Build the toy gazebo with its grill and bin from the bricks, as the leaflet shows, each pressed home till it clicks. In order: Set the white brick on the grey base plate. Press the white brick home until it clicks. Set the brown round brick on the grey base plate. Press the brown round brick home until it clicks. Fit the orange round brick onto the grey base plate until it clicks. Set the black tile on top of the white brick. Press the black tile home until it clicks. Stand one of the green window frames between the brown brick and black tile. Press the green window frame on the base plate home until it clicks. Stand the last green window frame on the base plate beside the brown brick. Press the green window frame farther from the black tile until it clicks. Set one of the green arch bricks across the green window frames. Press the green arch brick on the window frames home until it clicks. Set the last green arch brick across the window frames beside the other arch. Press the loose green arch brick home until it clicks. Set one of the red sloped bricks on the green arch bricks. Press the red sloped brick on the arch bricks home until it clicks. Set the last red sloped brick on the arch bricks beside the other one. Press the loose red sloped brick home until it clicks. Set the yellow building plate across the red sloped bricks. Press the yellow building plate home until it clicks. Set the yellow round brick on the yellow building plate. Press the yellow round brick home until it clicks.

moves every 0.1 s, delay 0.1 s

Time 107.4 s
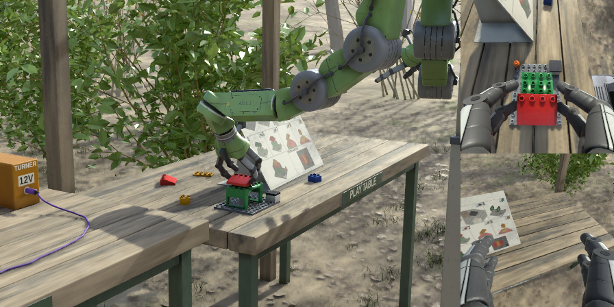C512 R632560854448558563577499564126t518426647i518574647m482574647r482426647e641556748 L508620743531582548585500447056t518536647i518464647m482462646r482538646e549551669

hold
L500501499m500510499
L500502499
L500503499r500489499
L500503499
L500503499m500511499
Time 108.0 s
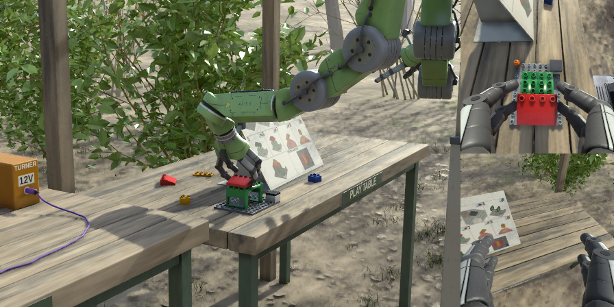C512 R632560854448558563577499564126t518426647i518574647m482574647r482426647e641556748 L508622743531582548585500447056t518536647i518464647m482462646r482538646e549551669

L500503499
hold
Lr500488499
hold
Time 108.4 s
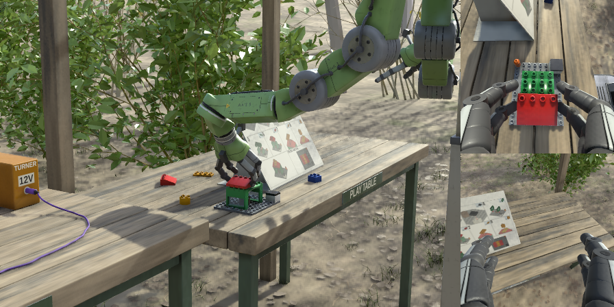C512 R632560854448558563577499564126t518426647i518574647m482574647r482426647e641556748 L507622744530582548585500447056t518536647i518464647m482463646r482538647e549551669

hold
Lt500506500i500494500m500504500r500493499
L501501498t500510500i500490500m500498501r500499500
Lm500497501r500500499
Lm500496500r500501500
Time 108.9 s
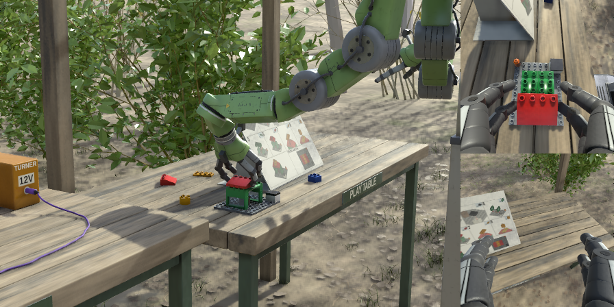C512 R632561854448558563577499564126t518426647i518574647m482574647r482426647e641556748 L507622743531582548585500447073t518545647i518456647m482461647r482539646e549551669

Lm500495500r500503500
Lm500494500r500504501
Lt500501500i500499500m500495499r500506500
Lt500504500i500496500m500493499r500508500
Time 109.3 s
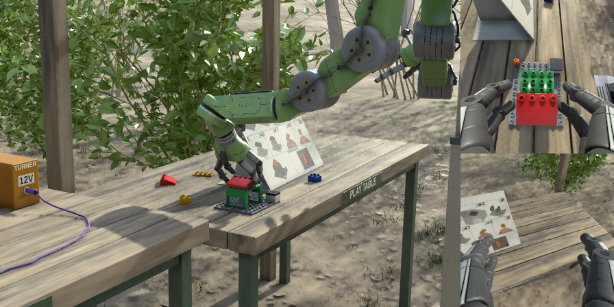C512 R632560854448558563577499564126t518426647i518574647m482574647r482426647e641556748 L507622743531582548585500447076t518546647i518454647m482455647r482543647e549552669

Lr500507500
hold
hold
hold
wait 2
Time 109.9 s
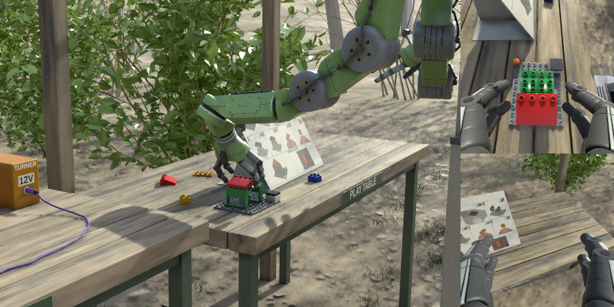C512 R632560854448558563577499564126t518426647i518574647m482574647r482426647e641556748 L507622743531582548585500447083t518550647i518451647m482450646r482549647e549552669

L501492499t500498500i500501500m500502500r500499500
L500485499t500492500i500509500m500509500r500492500
L499482497t500497500i500502500m500503500r500498500
L498485494t500493500i500506500m500506500r500495500
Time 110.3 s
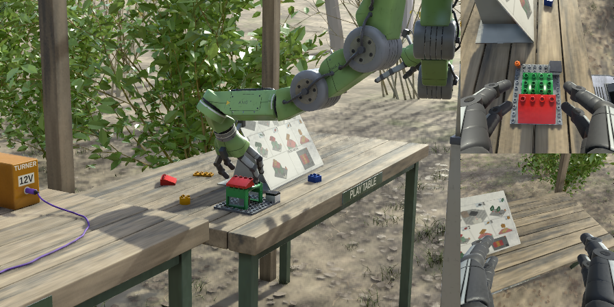C512 R632560854448558563577499564126t518426647i518574647m482574647r482426647e641556748 L507618743530582548585500447073t518545647i518455647m482455646r482545647e550551668

L497491494t500492500i500509500m500509500r500491500
L498496495i500512500m500512500r500488500
L499499497t500491500i500512500m500512500r500488500
Lt500497500i500504500m500504500r500496500
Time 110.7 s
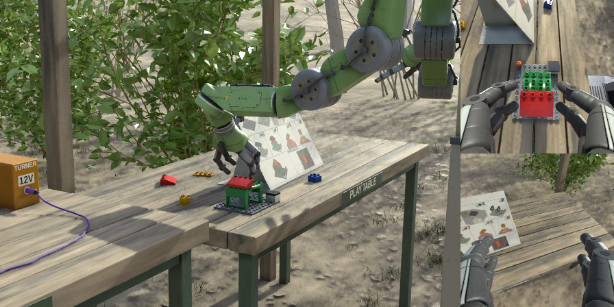C512 R632560854448558563577499564126t518426647i518574647m482574647r482426647e641556748 L506615742531582548585500447054t518536647i518466647m482466646r482535647e550551668

Lt500488498i500515497m500515497r500485497
Lt500498500i500502500m500502500r500497500
Lt500495500i500504500m500504501r500495500
Lt500496499i500506499m500505500r500494499
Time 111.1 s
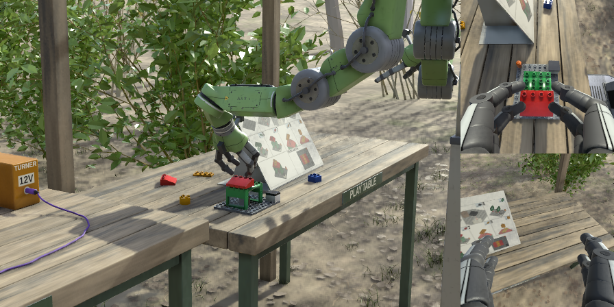C512 R632560854448558563577499564126t518426647i518574647m482574647r482426647e641556748 L506615742531582548585500447041t518529646i518473646m482472646r482528646e549550668

Lt500485496i500520494m500520494r500480494
Lt500499500i500501500m500502500r500498500
L500500498i500494502m500494502r500506502
L500505498
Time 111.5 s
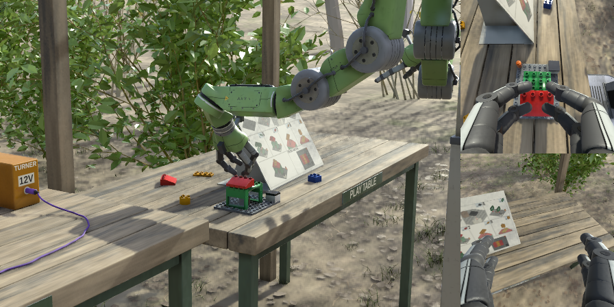C512 R632560854448558563577499564126t518426647i518574647m482574647r482426647e641556748 L506616741531582548585500447028t518524646i518479645m482479645r482520645e549550668

L501511499t500502501
L502515499
L503515499
L505517498
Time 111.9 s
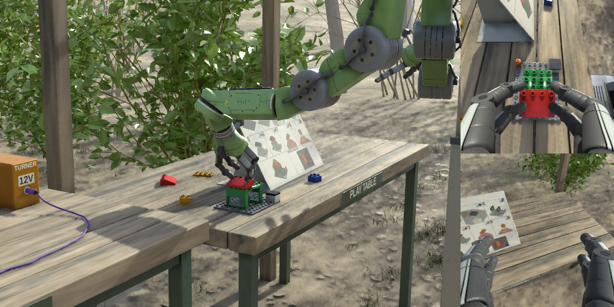C512 R632560854448558563577499564126t518426647i518574647m482574647r482426647e641555748 L506619742530582549585501447035t518526647i518475646m482476646r482526646e549551668

L508521498m500497501
L509525498m500497502r500500502
L510527499
L509526499499500498500r500501504
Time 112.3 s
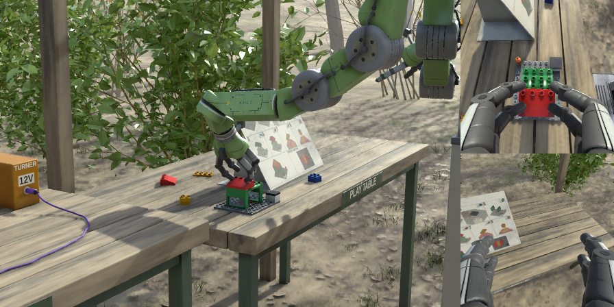C512 R633560854448557563577499564126t518426647i518574647m482574647r482426647e641555748 L506620741528583549585502447035t518526647i518475646m482475645r482525644e549551668

L509525499m500497503
L505517498m500497504r500502505e502507498
L502506498m500497504r500503506
L499495498
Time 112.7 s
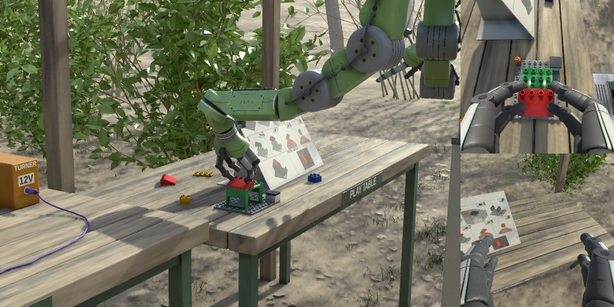C512 R632561854448557563577499564126t518426647i518574647m482574647r482426647e641556748 L506619741529583547585501447035t518526647i518475646m482474646r482523646e549552668

L499485498r500505504
L499484499r500505502
L500489498m500501499r500500498
Lm500502498
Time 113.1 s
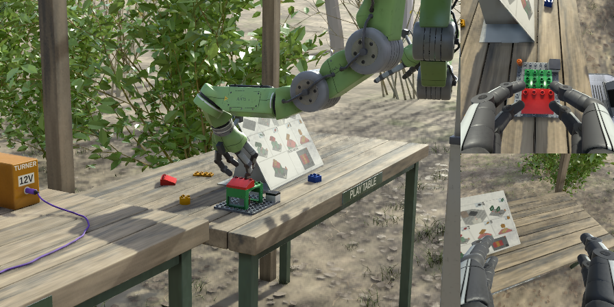C512 R632560855448558563577499564126t518426647i518574647m482574647r482426647e641556749 L506615741530583548585500447035t518526647i518475646m482472648r482528649e550551667

Lr500498497
L500498499t500502500i500497500m500499499r500501499
L500488499500495500500t500508500i500492500m500493500r500507499
L501476499501490500500t500513500i500487500m500487500r500513500
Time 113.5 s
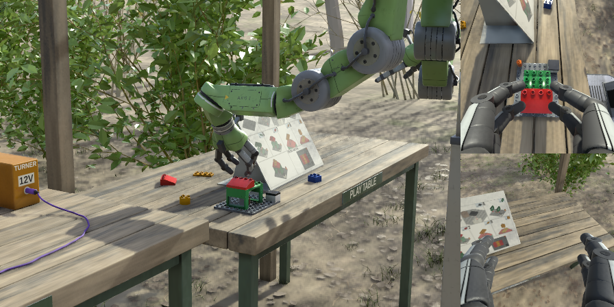C512 R632560854448558563577499564126t518426647i518574647m482574647r482426647e641556749 L506613741529582549586500449041t518529647i518472646m482472647r482528647e551551667

L502470498501485500500t500516500i500483500m500483500r500517500
L502470498501482499500t500513500i500486500m500486500r500514500
L502471498501481499500m500491500r500509500
L502472499501481500500
